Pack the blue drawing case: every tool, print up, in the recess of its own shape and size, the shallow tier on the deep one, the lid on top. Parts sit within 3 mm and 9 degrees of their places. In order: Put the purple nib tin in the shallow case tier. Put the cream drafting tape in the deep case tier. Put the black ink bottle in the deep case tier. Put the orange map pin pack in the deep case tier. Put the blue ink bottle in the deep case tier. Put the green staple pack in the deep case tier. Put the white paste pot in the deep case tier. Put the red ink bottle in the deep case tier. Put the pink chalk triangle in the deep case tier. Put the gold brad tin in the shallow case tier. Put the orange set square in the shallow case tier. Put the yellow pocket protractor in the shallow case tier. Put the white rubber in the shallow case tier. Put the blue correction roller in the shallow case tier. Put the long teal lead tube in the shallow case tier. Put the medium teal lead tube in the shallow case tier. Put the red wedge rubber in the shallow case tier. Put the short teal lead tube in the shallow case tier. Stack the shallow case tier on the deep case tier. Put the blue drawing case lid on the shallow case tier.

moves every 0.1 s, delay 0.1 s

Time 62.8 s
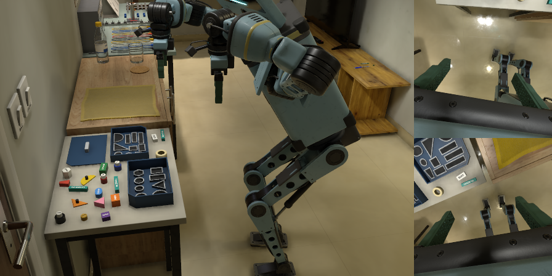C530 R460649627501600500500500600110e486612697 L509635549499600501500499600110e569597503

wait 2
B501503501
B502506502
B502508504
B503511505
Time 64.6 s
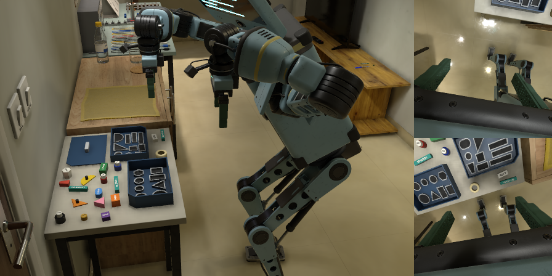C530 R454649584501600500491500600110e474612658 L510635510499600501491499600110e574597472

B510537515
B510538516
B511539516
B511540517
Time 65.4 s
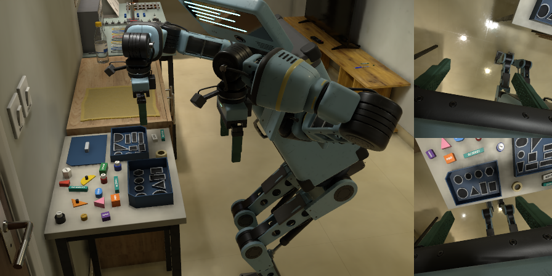C530 R452649538500600500482500598110e465612614 L515635470499600501481499598110e582597438

B511540516
B511540516
B510539516
B510539517
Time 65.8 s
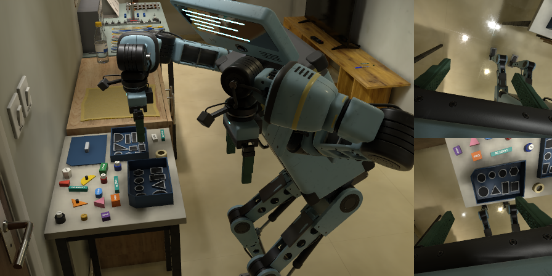C530 R453649514501600500477500597110e462612591 L519635449499600500476499597110e588597421

B510538516
B510536515
B510535514
B509533514
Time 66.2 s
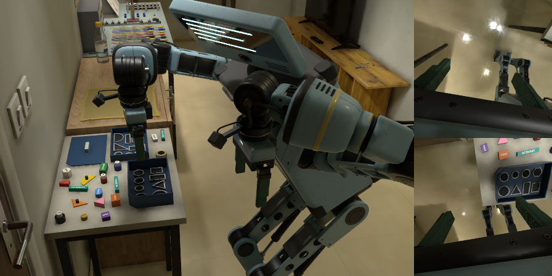C530 R455649492500600500472500596110e460612569 L524635430499600500472499596110e594597405

B509532513
B509531513
B508528512
B507526511
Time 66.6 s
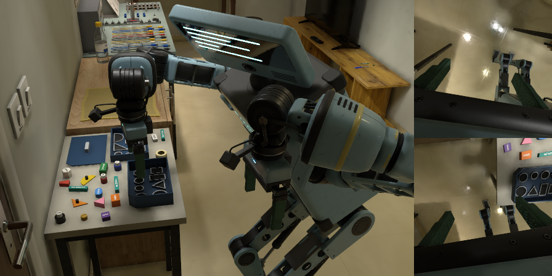C530 R457649473500600501468500595110e459612549 L529635414499600500468499595110e600597392

B506524510
B506522509
B506519508
B505517507
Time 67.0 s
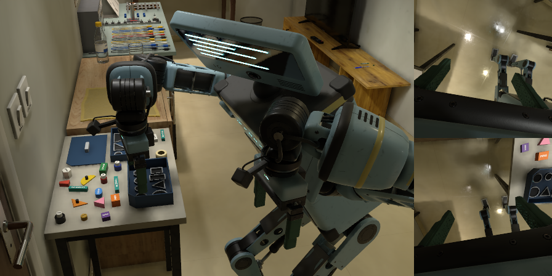C530 R459649459500600501466500594110e459612535 L533635403499600500465499594110e605597382

B504515506
B503512505
B502509504
B502507503
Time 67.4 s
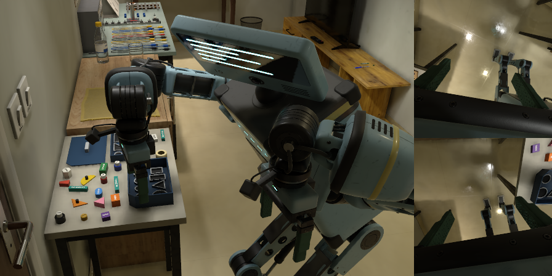C530 R461649451500600501464500593110e460612526 L535635396499600500464499593110e608597376

hold
hold
hold
hold
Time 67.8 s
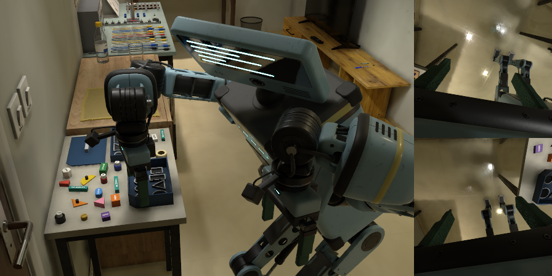C530 R461649449500600500464500593110e460612524 L536635394499600500463499593110e608597374

hold
hold
R496500505e499495506
R490502512500500500460e497491513
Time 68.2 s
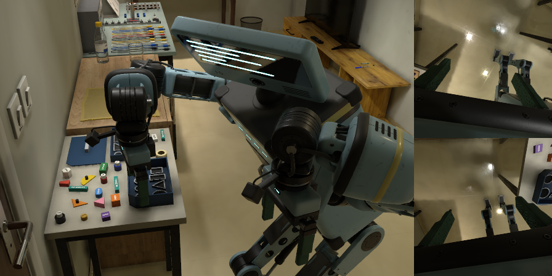C530 R461649450500600500464500593110e460612524 L536635394499600500463499593110e608597374

R482508522500500500460e491497524
R475516531500500500460
R469530537500500500460
R467541540500500500466
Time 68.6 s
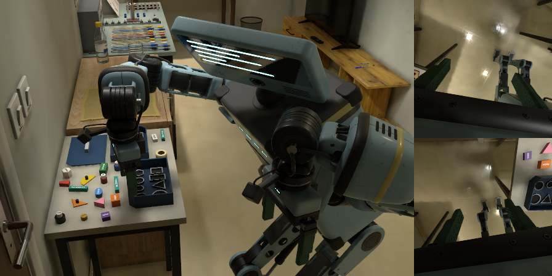C530 R452654460500600500464500593067e456611534 L536635395499600500463499593110e608597374

R466555540
R466564540
R467568540
R468565540e496530538
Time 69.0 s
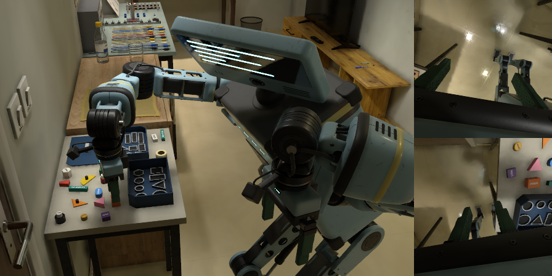C530 R437682480501600501463500593040e448628555 L536635395499600500463499593110e608597374

R471554536
R475541530
R484528519
R492517510
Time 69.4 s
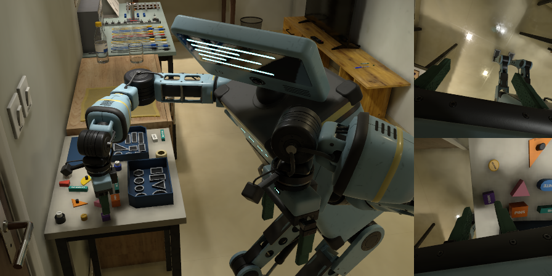C530 R427700493501600501463500593040e448636564 L536635395499600500463499593110e609597374

R497507504
R499502501
hold
hold
R501506500500501500500
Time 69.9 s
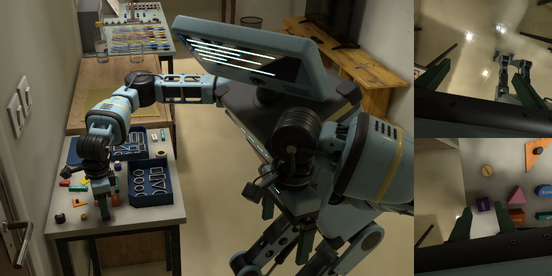C530 R426703494501600501463500593040e448638566 L536635395499600500463499593110e608597374

R502512500
R501515500500501500500
R500513500
R500509500
